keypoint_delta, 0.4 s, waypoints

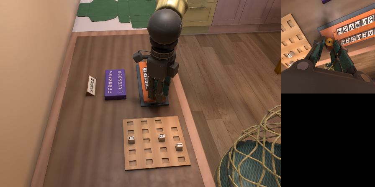R 63 495 512, 0 100 0, 54 0 84, 27. Camera 555, 1 70 71, 100 -1 0

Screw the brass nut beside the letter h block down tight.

R502501509532499492469499507
